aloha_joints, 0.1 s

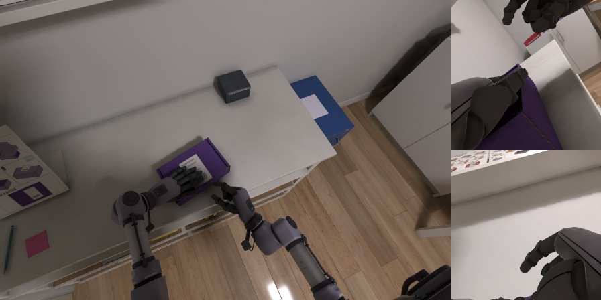R joints -27 -2 101 142 -29 -98, 385 -66 936, 68 67 -31, 67 -41 62, 11, tips 15 40 124, 24 87 125, 5 44 66, -12 42 59, -27 39 54. L joints 11 -7 78 51 -79 -84, 464 36 836, 7 -35 -93, -18 91 -36, 31, tips 56 -104 74, 30 -144 96, 5 -155 98, -20 -147 95, -44 -122 85. Torso joints 651. Base. Camera 215 -26 1662, 38 -18 -91, -42 -91 0
[0.195, -0.123, 1.370, 0.886, -1.378, -1.458, 0.32, 0.056, -0.104, 0.074, 0.030, -0.144, 0.096, 0.005, -0.155, 0.098, -0.020, -0.147, 0.095, -0.044, -0.122, 0.085, -0.478, -0.030, 1.758, 2.473, -0.513, -1.707, 0.11, 0.015, 0.040, 0.124, 0.024, 0.087, 0.125, 0.005, 0.044, 0.066, -0.012, 0.042, 0.059, -0.027, 0.039, 0.054, 0.651, 0.000, 0.000, 0.000]

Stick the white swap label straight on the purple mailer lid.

[0.189, -0.131, 1.399, 0.856, -1.398, -1.432, 0.29, 0.055, -0.104, 0.074, 0.030, -0.141, 0.099, 0.005, -0.154, 0.100, -0.020, -0.147, 0.095, -0.044, -0.122, 0.085, -0.479, -0.030, 1.759, 2.472, -0.513, -1.706, 0.11, 0.014, 0.039, 0.124, 0.024, 0.086, 0.126, 0.005, 0.043, 0.066, -0.012, 0.042, 0.059, -0.027, 0.038, 0.054, 0.651, 0.000, 0.000, 0.000]
